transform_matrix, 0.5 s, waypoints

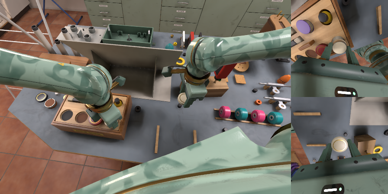R 323 -252 125, 0 0 -100, 97 -25 0, 50. L 339 29 111, -1 1 -100, -92 -38 1, 43. Base. Head -20 59. Camera 125 -23 571, 48 -18 -86, -34 -94 0
right matrix: 0.254 0.967 -0.001 0.323 0.967 -0.254 0.000 -0.252 0.000 -0.001 -1.000 0.125; gripper: 0.050
left matrix: 0.383 -0.924 -0.012 0.339 -0.923 -0.383 0.014 0.029 -0.018 0.006 -1.000 0.111; gripper: 0.043
base: 0.000 0.000 0.000
head: -0.351 1.029

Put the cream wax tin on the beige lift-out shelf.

right gripper: 0.039
left matrix: 0.377 -0.926 -0.012 0.346 -0.926 -0.377 0.014 0.028 -0.017 0.005 -1.000 0.103; gripper: 0.037
head: -0.349 1.029
